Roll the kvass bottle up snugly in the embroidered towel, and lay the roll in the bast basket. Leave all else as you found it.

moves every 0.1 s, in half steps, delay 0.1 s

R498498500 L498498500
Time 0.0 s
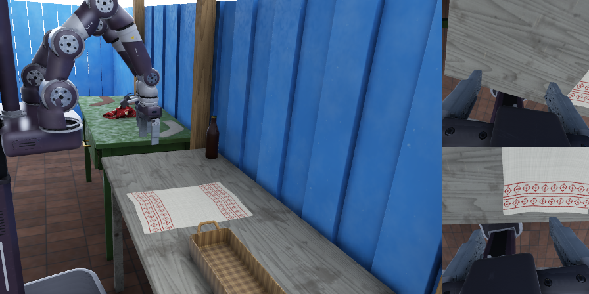C519 R441606564499600500556500417094e407491546 L424616633501600500557500418094e378507621

B502496498
B506487493
B512475487
B517464480
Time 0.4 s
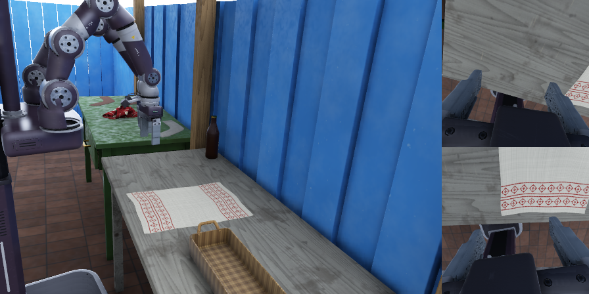C519 R445606560500600499555499416094e412491542 L430616629501600500555499417094e385507617

B521454475
B524447472
B526444471
B525445470
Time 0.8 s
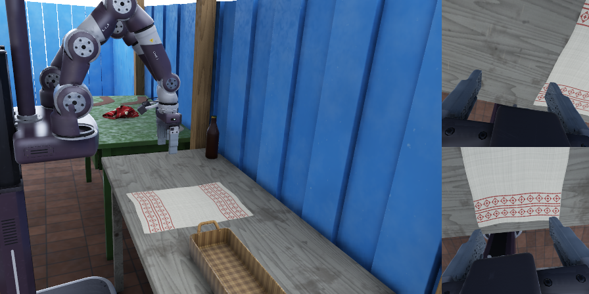C519 R466607538499600500548500412094e431491523 L457616608500600500548500412094e410507601

B523449472
B520455476
B517464480
B512476486
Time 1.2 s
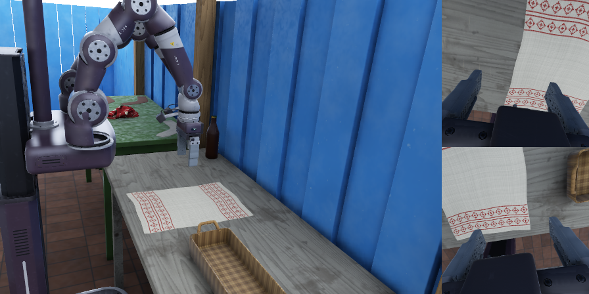C519 R483607516499600500541501409094e446490505 L479616587500600500541500409094e431507584

B506488493
hold
hold
hold
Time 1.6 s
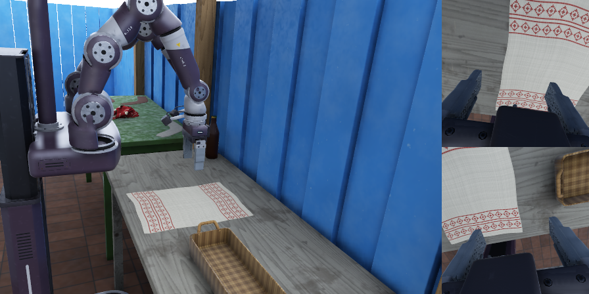C519 R485606514499600500540500408094e448490502 L481616585501600500540500408094e434507581

hold
hold
hold
hold
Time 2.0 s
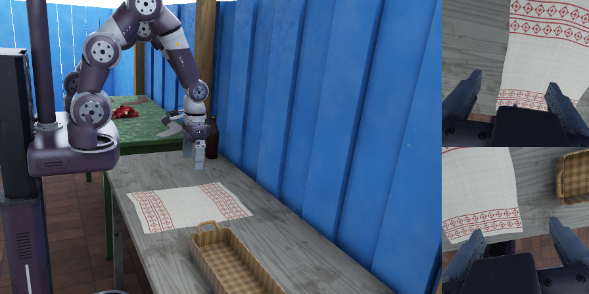C519 R485607514499600500540500408094e449491502 L482616584500600500540500408094e434507581

hold
L499506528500496492500
L504516558502492484500
L508526588505486478500
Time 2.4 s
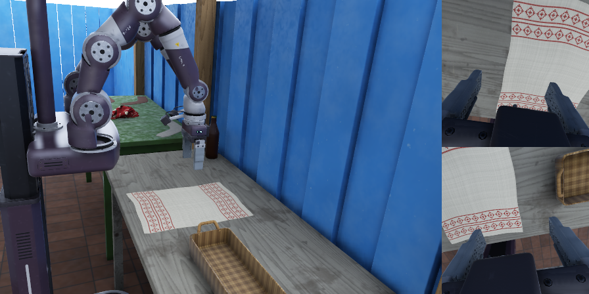C519 R485606514499600500540500408094e449491502 L482618590506600501543498410094e434508584

L509532610507484472500
L509534624511484468500
L509532626515484468500
L509532628517484468500
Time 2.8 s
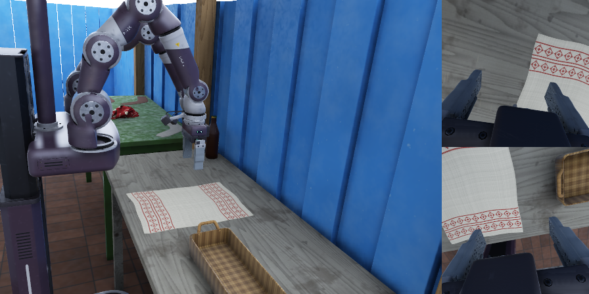C519 R485606514499600500540500408094e449491502 L485625616526596509552494415094e433512597

L509532628519486468500
L509530626523488467500
L505528628527488465500
L505524624533488463500
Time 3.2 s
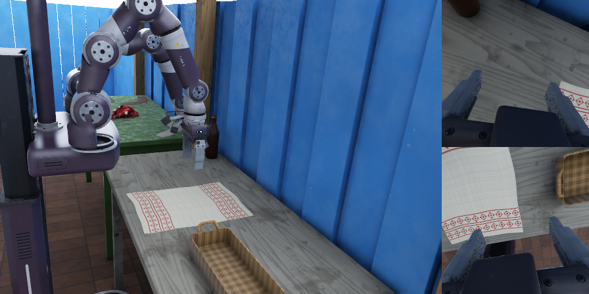C519 R485606514499600500540500408094e449491502 L487632642546585526559493419094e433522610

L507522616537488461500
L509520612539490461500
L507518606539490463500
L502514586533492471500
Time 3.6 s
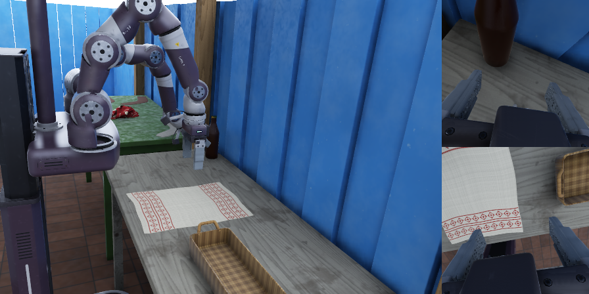C519 R485606514499600500540500408094e449491502 L489637667563559550563497423094e432539621

L500508562525494481500
L499504532514496488500
hold
hold
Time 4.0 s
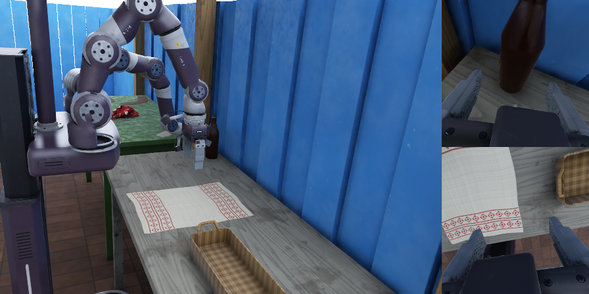C519 R485606514499600500540500408094e449491502 L489639676567547558566500424094e431547625

hold
hold
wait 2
L498496498
hold
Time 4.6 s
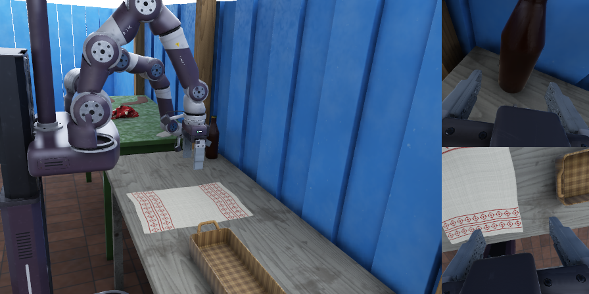C519 R485606514499600500540500408094e449491502 L489639675567547558566500425094e431547625

hold
hold
L512506510
L525516523
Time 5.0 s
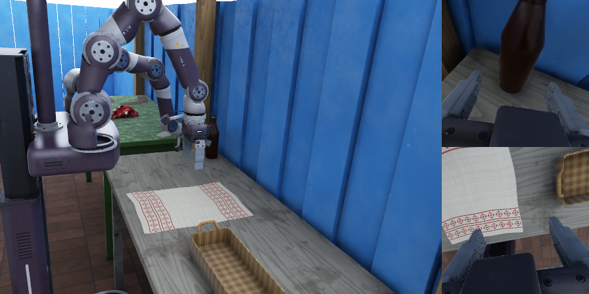C519 R485606514499600500540500408094e449491502 L490640676567547558566500425094e432548625

L537524531
L541526535
L537524533
L529518527
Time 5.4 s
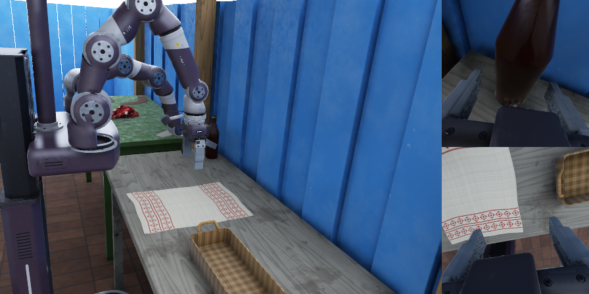C519 R485606514499600500540500408094e449491502 L499646684567547558566500425094e434558627

L523514521
L518510516
L510504508
hold
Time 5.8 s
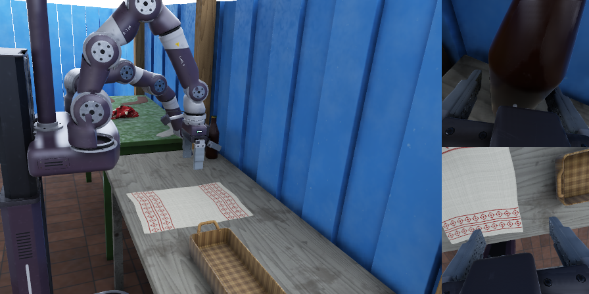C519 R485606514499600500540500408094e449490502 L503649687567547558566500425094e434564627

hold
L498496498500500500460
L500498498500500500460
L500498500500500500460
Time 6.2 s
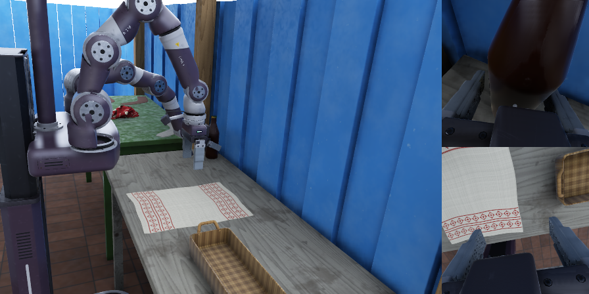C519 R485606514499600500540500408094e449490502 L503648687567547558566500424068e435564627

L498498500500500500490
L498494500500500500490
L498468500500500500490
L498438500
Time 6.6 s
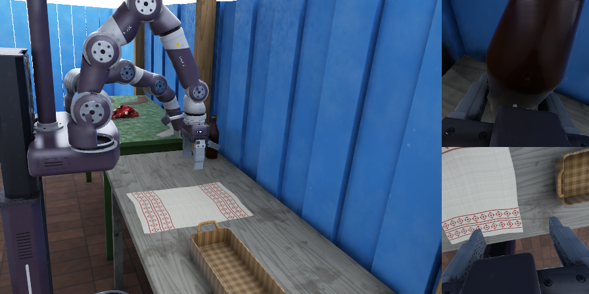C519 R485606514499600499540500408094e449491502 L503647687566548558566500425068e434562627

L502416502
L500420498
L500444498
hold
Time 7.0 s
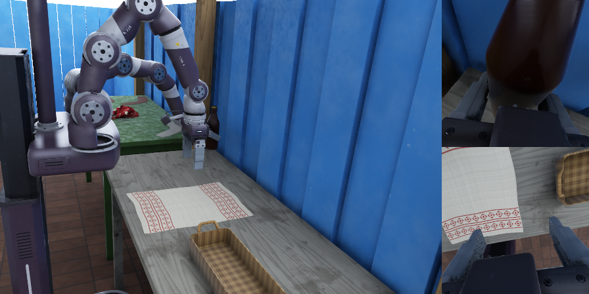C519 R485606514499600500540500408094e448490502 L503634687566548558566500425068e434550627

hold
hold
hold
hold
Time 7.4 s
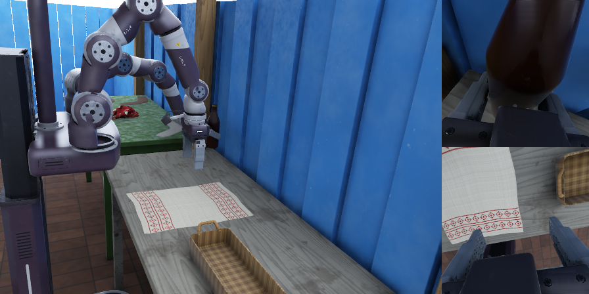C519 R485606514499600499540500408094e448490502 L503634687566548558566500425068e434550627

L498488496
hold
hold
hold
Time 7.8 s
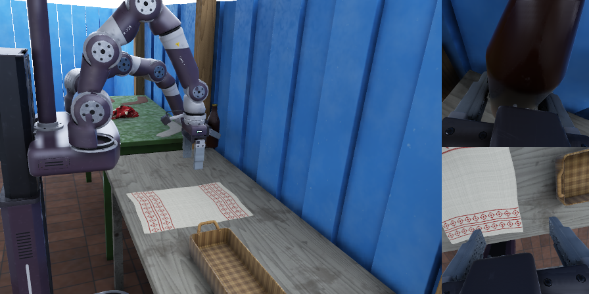C519 R485606514499600500540500408094e448490502 L503633687566547558566500425068e434549626

hold
R490504504500524500491 L491484472488496498500
R480512509500550500481 L483476446472490497500
R474514513502564500500 L478470423460484499500
R474514513502568498490 L476470407452482499500
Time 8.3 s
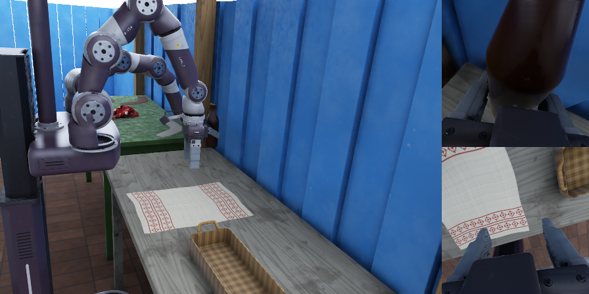C519 R483608516499600499517499401075e448491503 L501631680564555554569489429068e433539622

R474516515500568500500 L477472397450480501500
R474516515500568500489 L481478393450480503500
R476516515502570500500 L487486390450478507500
R476516515502570500490 L493492386452476511500
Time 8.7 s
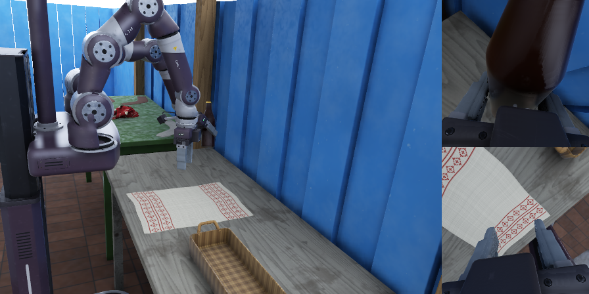C519 R477612520499600499466499406054e448492507 L497626659556573539579466449068e433525613

R478514513502570498500 L497498382454474515500
R478516511502568498489e498504508 L501502380456474515500e529474459
R480516511502568500500e508510516 L503504378458476513500e529482463
R484518512500566500500 L505504378458478511500
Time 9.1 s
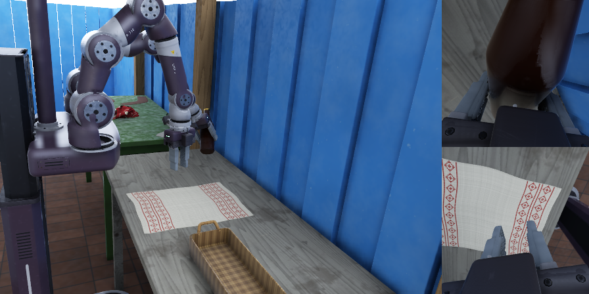C519 R473616523500600500424500436033e449494510 L497627634542588521590462479068e437518604

R482536512500546500500 L507504376456480507500
R480552511502522500500 L505506378456482503500
R486554508 L503506376454482503500
R494548502 L501508378454480509500
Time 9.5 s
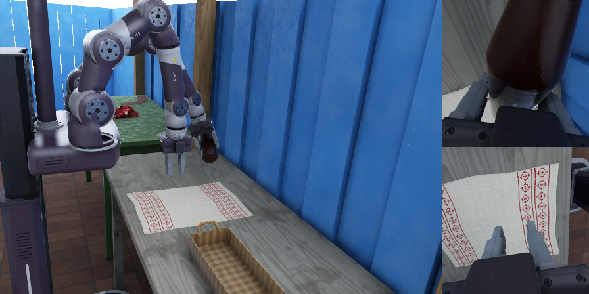C519 R469625526500600500408500460033e454501516 L499630608537593497593463505068e438520596

R496528498 L499510380456480515500
R498508498 L493514380457480519500
L491514382461482523500
L489514390465482525500
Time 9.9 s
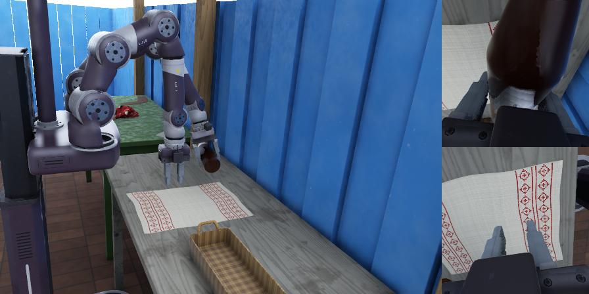C519 R469630526500600500408500460033e457504518 L499634583528592472593480529068e443525590

R498498500 L490510412471486521500
L492506438480490515500
L493500470
L494496490
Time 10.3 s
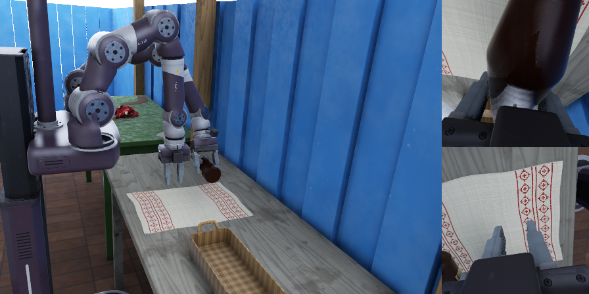C519 R469630526500600500408500460033e457504518 L498637566519589458592499540068e447529586

hold
L496494500500500502500
hold
hold
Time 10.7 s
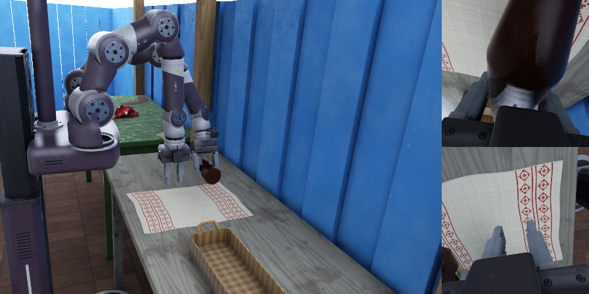C519 R469630526500600500408500460033e457504518 L498637565519588457592500540068e447529586

L496494500
hold
L496496500
R496496500 L496498502
hold
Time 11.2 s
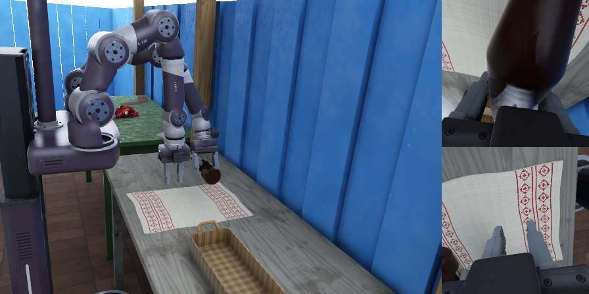C519 R469630526500600500408500460033e457504518 L498637565519588457592500540068e447529586

L496494502
hold
hold
B498498500
B490492500
